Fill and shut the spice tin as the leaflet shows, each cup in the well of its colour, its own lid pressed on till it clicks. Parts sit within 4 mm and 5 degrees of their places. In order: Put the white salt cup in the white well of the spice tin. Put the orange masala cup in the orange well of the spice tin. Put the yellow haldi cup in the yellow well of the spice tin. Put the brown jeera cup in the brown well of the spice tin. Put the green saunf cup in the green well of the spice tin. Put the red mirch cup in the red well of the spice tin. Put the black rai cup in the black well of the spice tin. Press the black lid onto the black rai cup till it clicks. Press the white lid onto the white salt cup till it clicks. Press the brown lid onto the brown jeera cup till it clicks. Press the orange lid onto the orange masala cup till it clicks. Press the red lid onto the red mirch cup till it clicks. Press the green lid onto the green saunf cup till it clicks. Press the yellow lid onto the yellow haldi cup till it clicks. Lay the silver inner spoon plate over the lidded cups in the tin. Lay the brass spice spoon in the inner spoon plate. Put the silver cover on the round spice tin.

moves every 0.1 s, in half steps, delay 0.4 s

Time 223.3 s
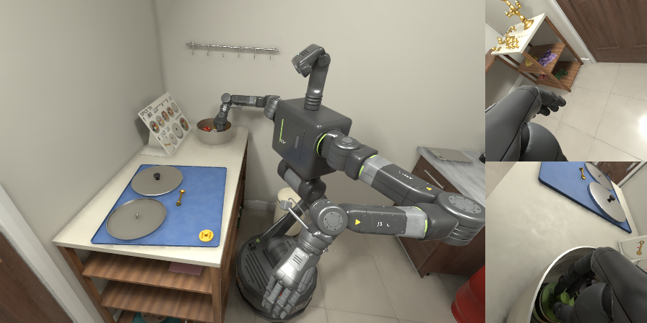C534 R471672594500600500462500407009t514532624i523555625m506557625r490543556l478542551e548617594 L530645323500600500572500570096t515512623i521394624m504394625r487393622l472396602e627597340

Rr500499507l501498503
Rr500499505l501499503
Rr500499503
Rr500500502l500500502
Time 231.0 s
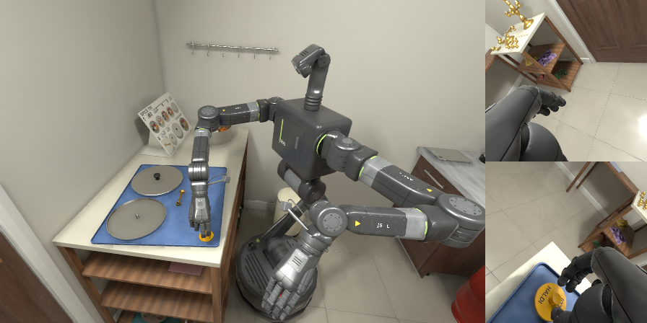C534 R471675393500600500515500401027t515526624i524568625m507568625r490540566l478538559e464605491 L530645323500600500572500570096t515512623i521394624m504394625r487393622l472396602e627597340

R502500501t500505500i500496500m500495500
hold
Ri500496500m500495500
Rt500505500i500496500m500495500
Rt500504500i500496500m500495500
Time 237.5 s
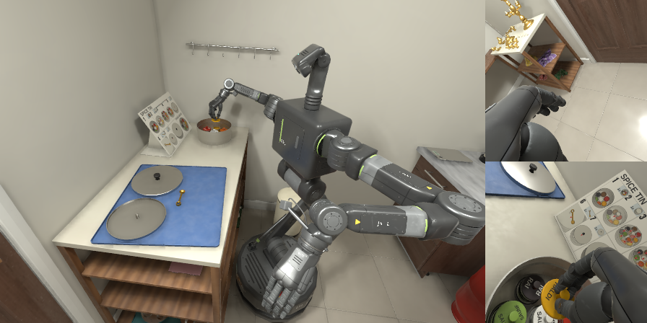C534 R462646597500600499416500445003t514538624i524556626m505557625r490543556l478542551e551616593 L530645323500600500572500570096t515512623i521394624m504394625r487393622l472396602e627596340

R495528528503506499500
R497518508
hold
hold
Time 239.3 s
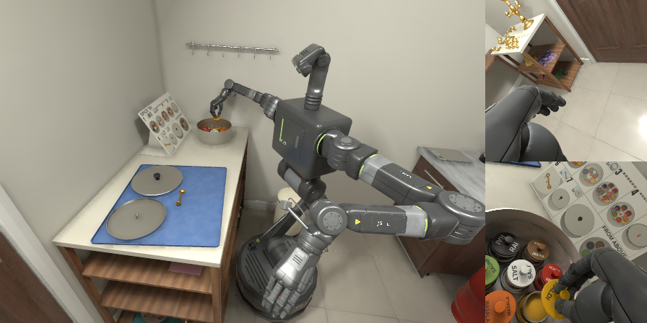C534 R460654622500600500409500458003t514538624i524556626m505557625r490543556l478542551e544616594 L530645323500600500572500570096t515512623i521394624m504394625r487393622l472396602e627596340

R498556499
R499542497m500495498
R499528497t502513496
R501526498
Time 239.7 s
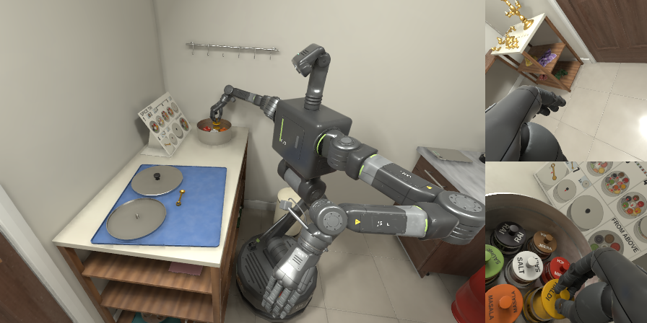C534 R460665622500600500409500458003t514538624i524556626m506557625r490543556l478542551e544619593 L530645323500600500572500570096t515512623i521394624m504394625r487393622l472396602e627596340

R500528500t503517494m499494497
Rt503518494i498492497
Rt504519493m499493496
hold
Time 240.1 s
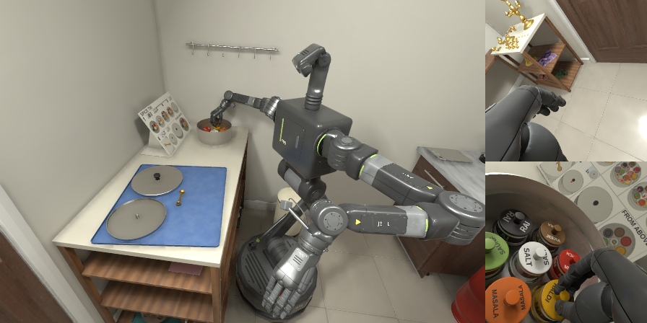C534 R459672622499600500409500458004t513537624i524555626m507557625r490543556l478542551e543621592 L530645323500600500572500570096t515512623i521394624m504394625r487393622l472396602e627596340

hold
R501518503
R502512501
R502504501
R502498501t503515496i499494498m500495498
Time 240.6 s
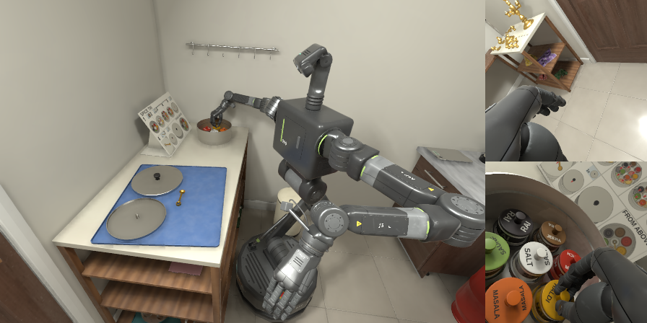C534 R459672622499600501409500458004t513537624i524555625m505556625r490543556l478542551e542621592 L531646322500600500572500570096t515512623i521394624m504394625r487393622l472396602e627596340

R502496501t501505499i500498499m500498499
R500496500t500499500i499500500m500501500
Rt500498500i499501500
Rt500497500i499502500m500501500
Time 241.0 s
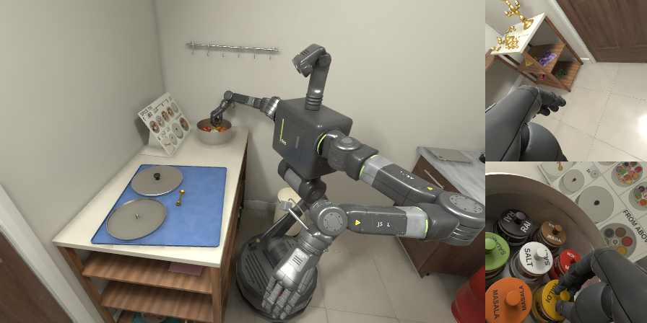C534 R459672622500600500409500458003t513537624i524555626m505556625r490543556l478542551e543621592 L530645323500600500572500570096t515512623i521394624m504394625r487393622l472396602e627596340

Ri500502500m500502500
Rt500495500i500507500m500506500r500499501l500499501
Rt501493499i500511499m500510499r500497503l500500503
Rt502494500i500509499m501509500r500498506l500499504
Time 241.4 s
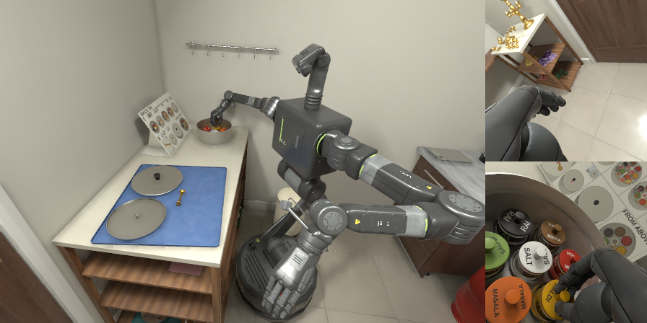C534 R460672622500600500409500458007t513535625i523556626m505558625r490543556l478542551e543621592 L530645323500600500572500570096t515512623i521394624m504394625r487393622l472396602e627596340

Ri500504500m501503500r500499504l501498506
Rr500500503
Ri500499500m500498500r500500502l500500502
Rr500500502l500500502
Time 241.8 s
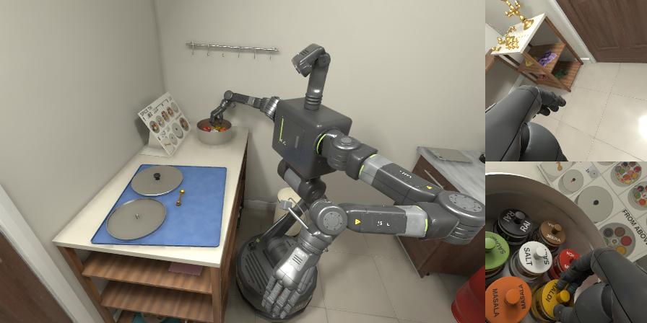C534 R460672622500600500409500458021t514529624i523565625m505566625r490540558l478542553e543621592 L530645323500600500572500570096t515512623i521394624m504394625r487393622l472396602e627596340

Rr500500502
Rr500500502
Rr500500502
Rl501499501
hold
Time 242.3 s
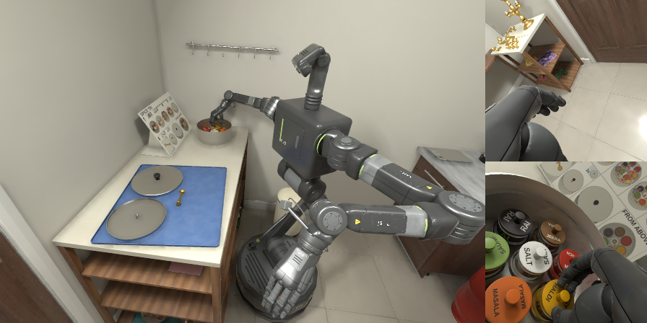C534 R460672622500600500409500458025t515527625i523567625m506567625r490540563l478540558e543621593 L530645323500600500572500570096t515512623i521394624m504394625r487393622l472396602e627596340

R500498500
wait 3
R498484499
R498468499
R498436496
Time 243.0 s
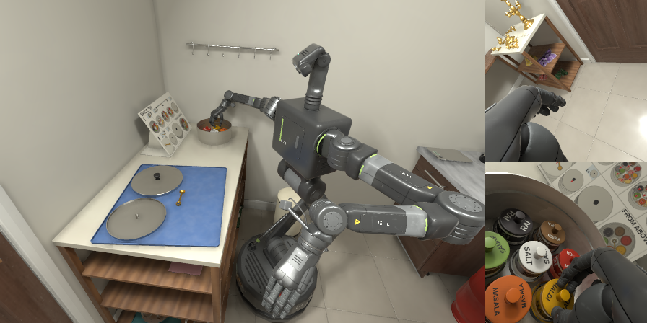C534 R460672622500600500409500458025t515527625i523567625m506567625r490540566l479539560e543621593 L530645323500600500572500570096t515512623i521394624m504394625r487393622l472396602e627596340

R497414491
R490402469
R482412441
R474442411e512496501
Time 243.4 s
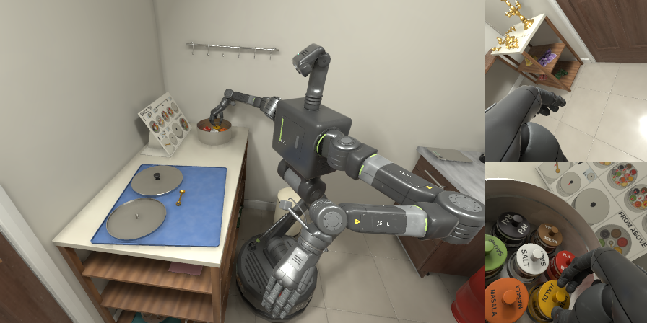C534 R460668623500600500409500458025t515527625i523567625m506567625r490540566l479539560e544620593 L530645323500600500572500570096t515512623i521394624m504394625r487393622l472396602e627596340

R466474391
R463494382
R464498380
R464500380
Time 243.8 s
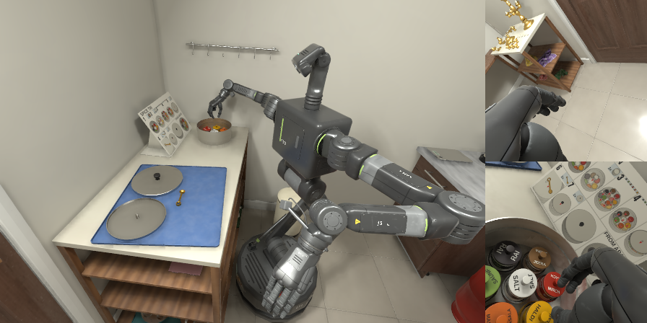C534 R458652617500600501409500458025t515527625i523567625m506567625r490540566l479539560e545615594 L530645323500600500572500570096t515512623i521394624m504394625r487393622l472396602e627596340

R464500380e482496502
R464498380e472492502
R464498380e464490502
R464498380e453482501
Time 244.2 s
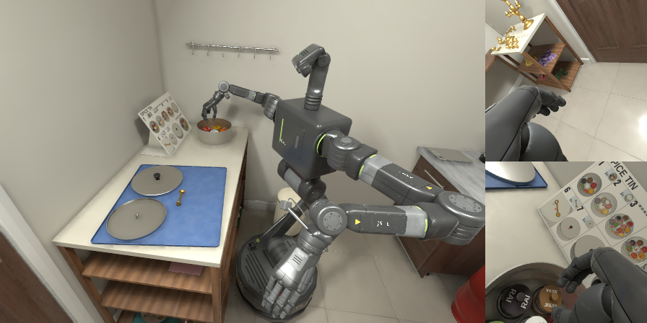C534 R451649592500600501409501458025t515527625i523567625m506567625r490540566l479539560e546615594 L530645323500600500572500570096t515512623i521394624m504394625r487393622l472396602e627596340

R462500379e444478500
R463498382e436476497
R463500382
R464498380
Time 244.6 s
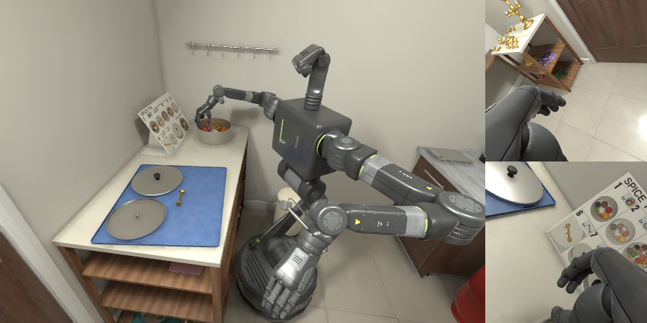C534 R445649572500600501409501458025t515527625i523567625m506567625r490540566l479539560e541612595 L530645323500600500572500570096t515512623i521394624m504394625r487393622l472396602e627596340

R464498380
R464500380
R464500383497502501500
R464498383
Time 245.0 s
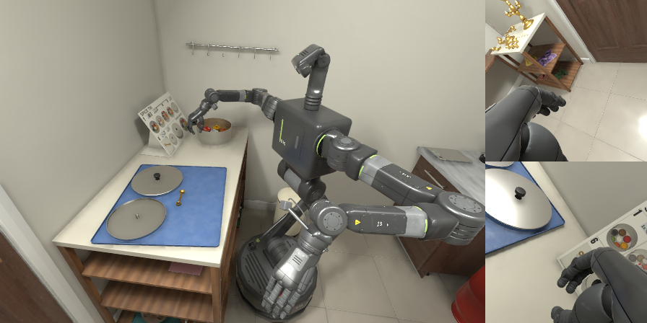C534 R438649548500600501409501458025t515527625i523567625m506567625r490540566l479539560e528608594 L530645323500600500572500570096t515512623i521394624m504394625r487393622l472396602e627596340

R464498380
R464500380e400460433
R463500382e406456425
R464498380e409462417
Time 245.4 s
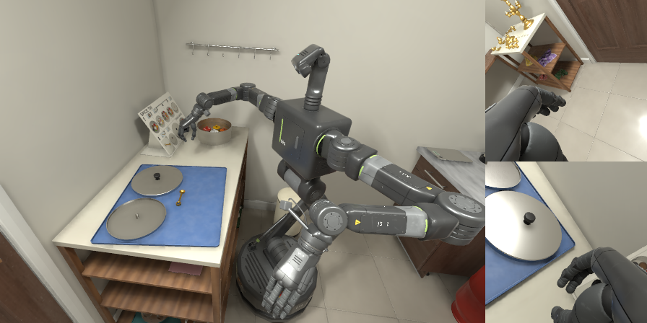C534 R430649522500600500409500459025t515527625i523567625m506567625r490540566l479539560e509600589 L530645323500600500572500570096t515512623i521394624m504394625r487393622l472396602e627596340

R464498380e414472409
R467498382e424478406
R466498384e430482398
R464498383e438484393
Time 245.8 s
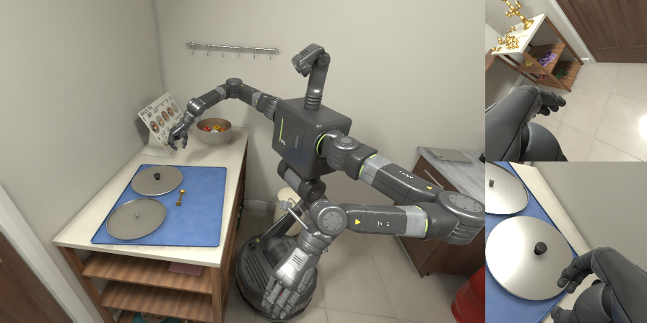C534 R423649498501600500409500459025t515527625i523567625m506567625r490540566l479539560e490592577 L530645323500600500572500570096t515512623i521394624m504394625r487393622l472396602e627595340

R465498386
R464498383
R465498381
R466500384
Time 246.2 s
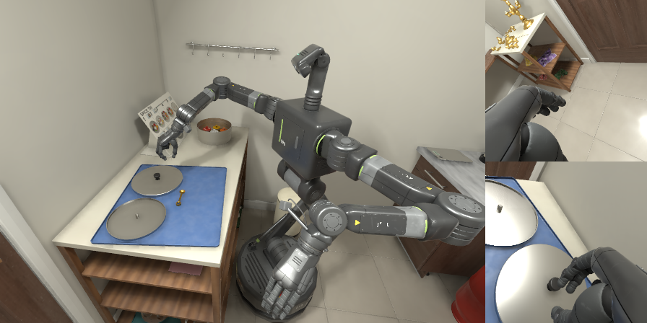C534 R417649478501600500409501459025t515527625i523567625m506567625r490540566l479539560e474587558 L530645323500600500572500570096t515512623i521394624m504394625r487393622l472396602e627596340

R466502387e477508379
R465510388e486510373
R465516386
R467536392
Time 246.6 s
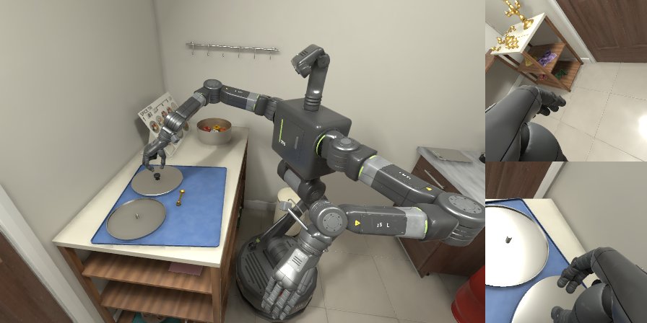C534 R409649451501600500409501459025t515527625i523567625m506567625r490540566l479539560e464586535 L530645323500600500572500570096t515512623i521394624m504394625r487393622l472396602e627596340

R469550401
R475570427
R484578450
R490566476
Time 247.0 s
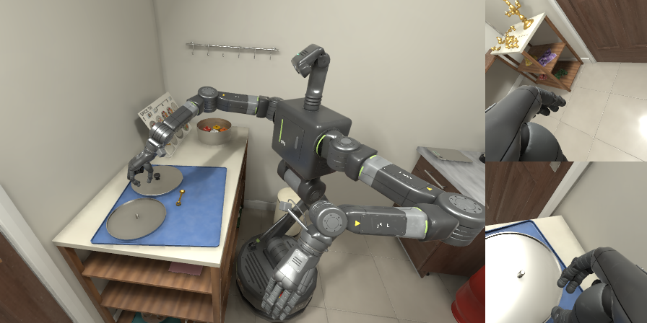C534 R402652428501600500409501459025t515527625i523567625m506567625r490540566l479539560e461588510 L530646322500600500572500570096t515512623i521394624m504394625r487393622l472396602e627596340

R495544494
R495520504
hold
R501498503
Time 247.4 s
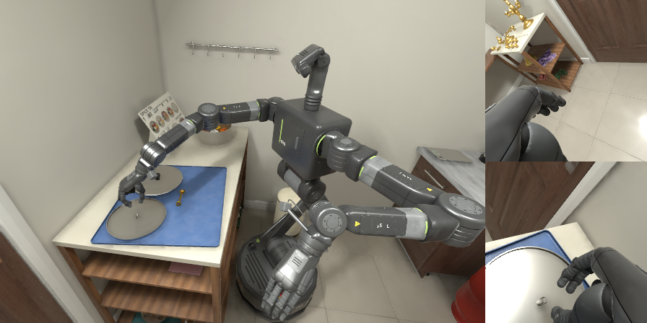C534 R398666413501600500409501459025t515527625i523567625m506567625r490540566l479539560e465600488 L530646322500600500572500570096t515512623i521394624m504394625r487393622l472396602e627596340

hold
hold
R501508503
R502522504
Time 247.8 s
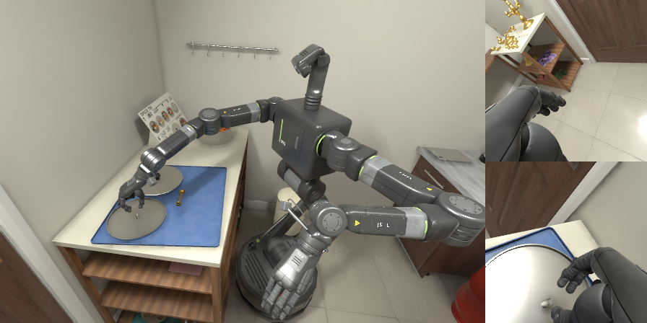C534 R397670413500600500409500459025t515527625i523567625m506567625r490540566l479539560e466605485 L530645323500600500572500570096t515512623i521394624m504394625r487393622l472396602e627596340

R503542502
R502550501
R502546501500502500500
R501534503
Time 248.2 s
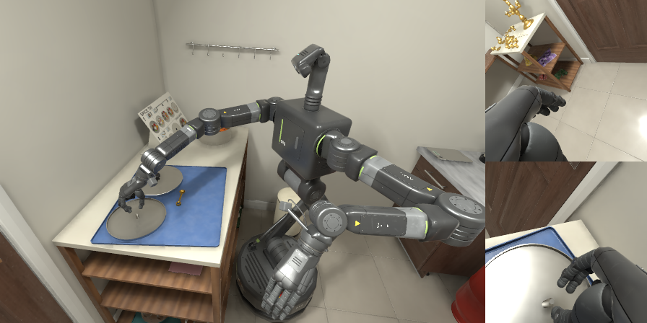C534 R397671413500600500409500459025t515527625i523567625m506567625r490540566l479539560e466605485 L530646323500600500572500570096t515512623i521394624m504394625r487393622l472396602e627596340

R501516503
hold
hold
Rt500506499i500496500m500496500
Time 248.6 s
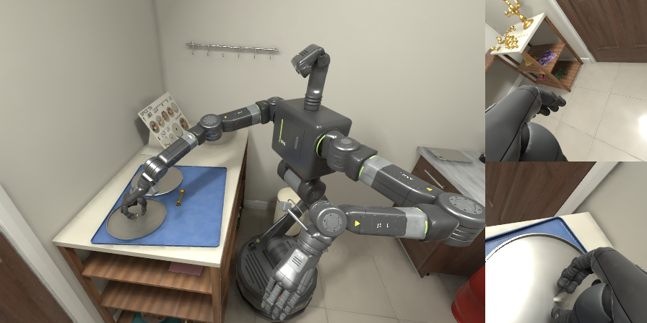C534 R398680413500600500409500459025t515527625i523567625m506567625r490540566l479539560e468611482 L530646323500600500572500570096t515512623i521394624m504394625r487393622l472396602e627596340

hold
Rt500506500i500496500m500496500
Ri500496500m500496500
Rt500503500i500496500m500496500
Rt500505500i500496500m500496500
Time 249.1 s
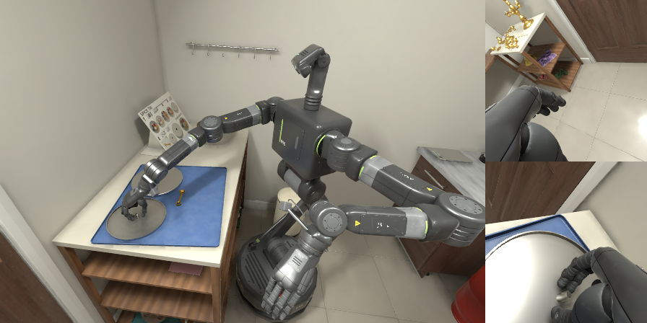C534 R398682413500600500408500460023t515528625i523566625m506566625r490540566l479539560e469612481 L530645323500600500572500570096t515512623i521394624m504394625r487393622l472396602e627596340

Rt500505500i500496500m500496500
Rt500505500i500496500m500495500
Rt500506500i500495500m500501500
Rt500502499i500499500m500499499
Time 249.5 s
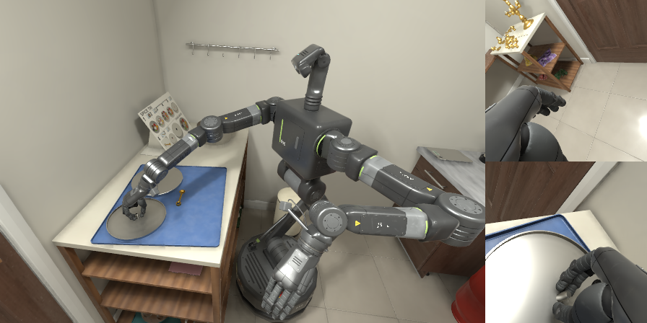C534 R398682413500600500408500460013t515532625i523561625m506561625r490540566l479539560e469612481 L530645323500600500572500570096t515512623i521394624m504394625r487393622l472396602e627596340

Rt500507497i499498499m500496498l500500499
Rt501512495i499496498m500492497r500500497l500500497
Rt501510497m500494498l501500497
Rr500500497
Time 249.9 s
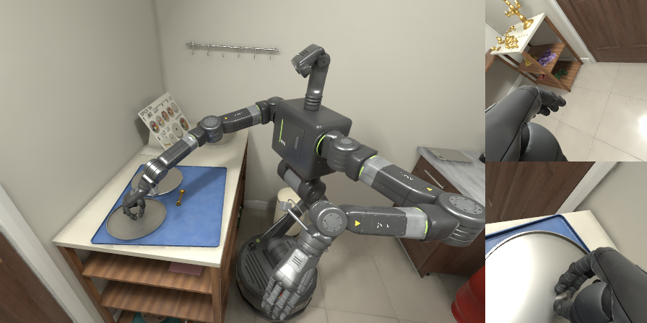C534 R397682413500600500408500460006t515536625i524557626m506558626r490540566l479539560e469612481 L530646323500600500572500570096t515512623i521394624m504394625r487393622l472396602e627596340

Rt501511496i499496498r500500497l501501497
Rm499494497
Rr500500497l500500498
Rt501509497i499497499m500495498r500501497l500500498
